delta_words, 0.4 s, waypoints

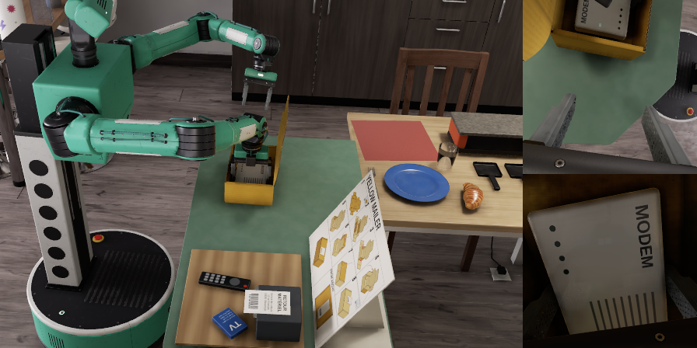R 13 1187 1636, 0 100 0, 100 0 -6, 105. L 21 1025 1854, -15 91 -40, -99 -12 9, 70. Base. Camera 1208, 2 58 81, 100 -4 0

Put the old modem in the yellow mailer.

R down 1 tipaway 0 open 5 L right 0 tipaway 0
